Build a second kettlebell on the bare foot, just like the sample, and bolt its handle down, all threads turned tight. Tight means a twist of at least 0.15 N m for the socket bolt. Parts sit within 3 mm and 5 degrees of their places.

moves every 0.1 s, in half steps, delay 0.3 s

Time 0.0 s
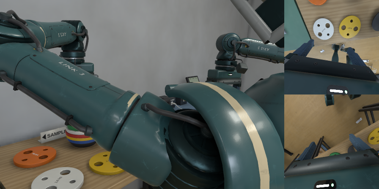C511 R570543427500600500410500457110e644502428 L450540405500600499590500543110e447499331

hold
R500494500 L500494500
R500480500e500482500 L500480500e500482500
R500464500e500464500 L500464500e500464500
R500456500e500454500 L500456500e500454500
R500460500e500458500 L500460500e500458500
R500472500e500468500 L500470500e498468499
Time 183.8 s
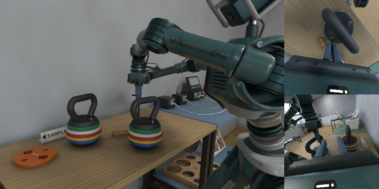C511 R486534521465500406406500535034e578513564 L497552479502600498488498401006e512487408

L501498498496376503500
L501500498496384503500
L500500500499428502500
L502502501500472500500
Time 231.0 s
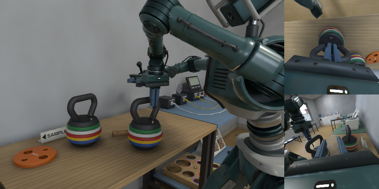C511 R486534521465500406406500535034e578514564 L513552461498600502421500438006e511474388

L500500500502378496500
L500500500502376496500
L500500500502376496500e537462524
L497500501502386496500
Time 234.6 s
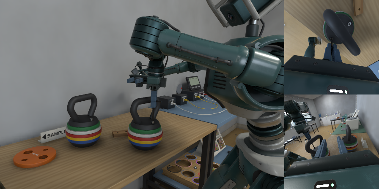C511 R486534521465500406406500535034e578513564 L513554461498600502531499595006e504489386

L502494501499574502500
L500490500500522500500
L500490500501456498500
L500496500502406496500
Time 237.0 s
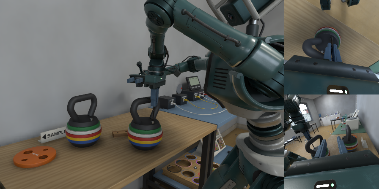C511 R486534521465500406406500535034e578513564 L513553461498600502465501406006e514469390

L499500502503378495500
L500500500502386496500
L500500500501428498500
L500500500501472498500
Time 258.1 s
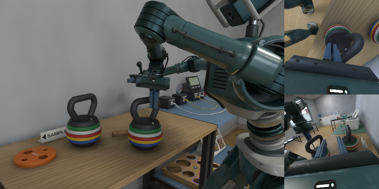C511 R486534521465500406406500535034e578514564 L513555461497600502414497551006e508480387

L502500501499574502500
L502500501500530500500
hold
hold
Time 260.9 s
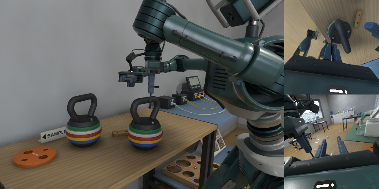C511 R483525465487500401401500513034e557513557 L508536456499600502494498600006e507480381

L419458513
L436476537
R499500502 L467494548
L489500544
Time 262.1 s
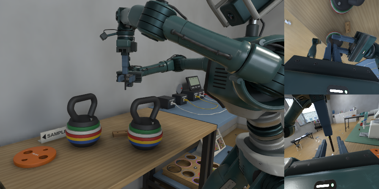C511 R483525460489500401401501511034e551513554 L483520460501600500511499599006e509479391

hold
hold
hold
hold
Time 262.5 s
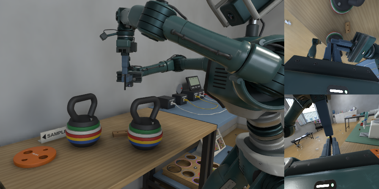C511 R483525459490500401401501510007e551513554 L483520460501600500511500599006e509479391

R497500501500502500500 L502500501500500500522
hold
hold
hold
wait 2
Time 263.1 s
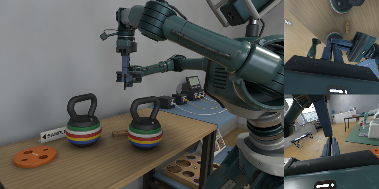C511 R483525460489500401401500511006e552513555 L483520460500600500511500599018e509479391

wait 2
L500472500
L502444496
L511422479
R503502504502498501500 L521422455
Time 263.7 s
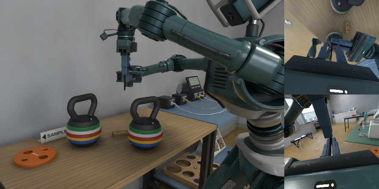C511 R483525460489500401401500511006e552513555 L483520460501600500511500599028e509479391

R508518520511488501500 L535450423e504466421
R515538541524476501500 L544486406
R525562565539462502500 L538514416
R532578586549452505500 L527524442
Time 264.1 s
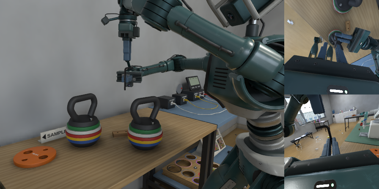C511 R483525460490501400400500510006e552513555 L486505454500600501511499599028e511473389

R537586600553446507500 L515520474
R536588606554444512500e471476478 L506510492
R535586608554444518500e472474479 L501502498
R532584608553444523500
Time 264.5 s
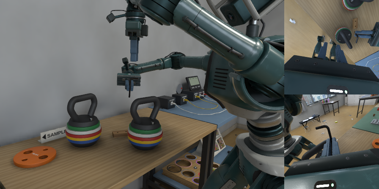C511 R488538475517529406402498482006e549509553 L493507439500600501511499599028e511471369

R530584609549444527500
R525584609546444533500
R522582610541444539500
R521580609537444541500e534488522
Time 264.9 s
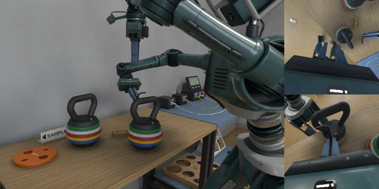C511 R495556497541564435416499445006e544505550 L494508439501600501511499599028e511472368

R519580608533444546500
R516576605527446548500
R513568594521450547500
R509562583517454542500
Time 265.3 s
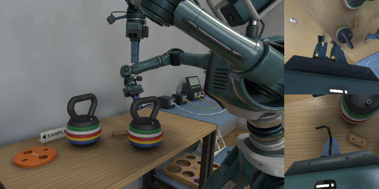C511 R499573520537589474444499417006e548504552 L494508439501600500511500599028e511472368

R507558566511464535500
R505556552509472527500
R504552531507482517500
R503548517504492509500
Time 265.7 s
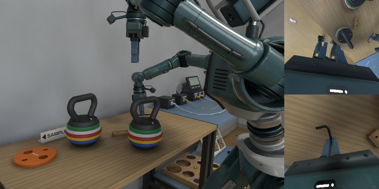C511 R501588539511599496477499403006e562506560 L494507439501600500511499599028e511472368

R502530505501498503500
R501512503
hold
hold
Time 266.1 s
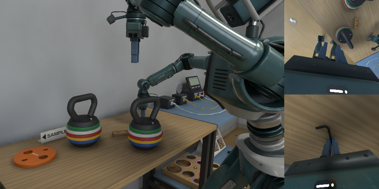C511 R502598545501600500488500401006e567510562 L494507439501600500511499599028e511472368

R501504498
R499508497
R498510499e490496497
R498508499
R498504499
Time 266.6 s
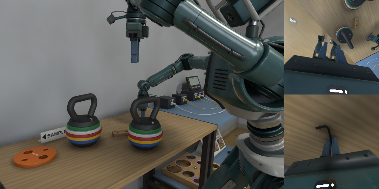C511 R502599545501600500488500401006e567510562 L494508439501600500511500599028e511472368

hold
hold
R502502501500500500518
hold
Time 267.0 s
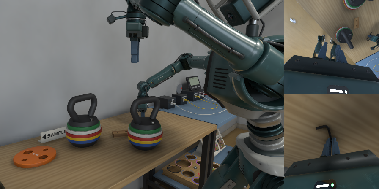C511 R502601544501600500488500401006e566510561 L494508439501600500511500599028e511472368

hold
hold
hold
R499502497
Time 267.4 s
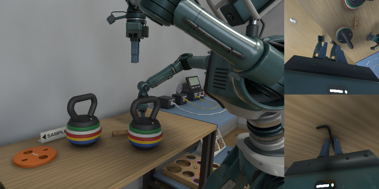C511 R502601545500600500488500401020e566510561 L494507439501600500511500599028e511472368

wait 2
R500480500
R500454500
R500426500
R498408499
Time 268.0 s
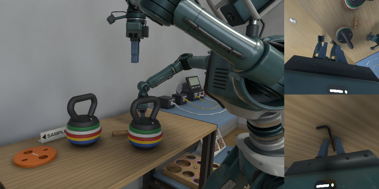C511 R502601545501600500488500401024e566510561 L494507439501600500511500599028e511472368

R497394501
R497386501
R498388499
R500398500e509476500
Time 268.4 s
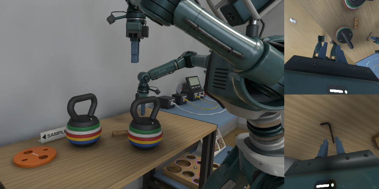C511 R502584545500600500488500401024e571507563 L494507439501600500511500599028e511472368

R500420500e507476499
R500446500
R498472499
hold
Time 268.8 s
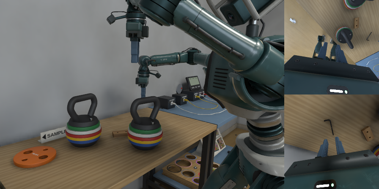C511 R502562545500600500488500401024e575502564 L494507439501600500511500599028e511472368

hold
hold
hold
hold
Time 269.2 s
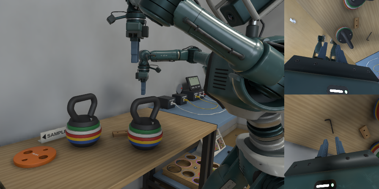C511 R502557545501600500488500401024e575500563 L494507439501600500511500599028e511472368

hold
hold
hold
hold
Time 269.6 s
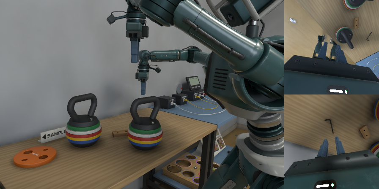C511 R502557545501600500488500401024e575500563 L494507439501600500511500599028e511472368

hold
hold
hold
hold
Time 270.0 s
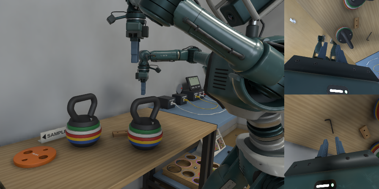C511 R502557545501600500488500401024e575500563 L494507439501600500511500599028e511472368

done
